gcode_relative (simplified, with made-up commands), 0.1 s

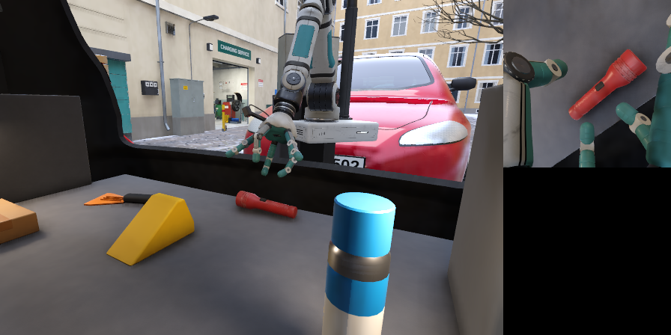R 468 -378 121, 40 -43 -81, -44 68 -58, 72, tips 0 -46 147, 109 -35 133, 26 34 146, -26 35 147, -109 -36 133. Camera 1117 -592 277, -94 25 -23, 26 97 0

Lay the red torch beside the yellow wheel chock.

G91 G1 X-1.6 Y7.6 Z-7.4 A-0.6 B1.9 C2.6 S72.5
M100 (thumb) 0.0 1.9 0.0
M100 (ring) 1.0 -0.2 -0.9
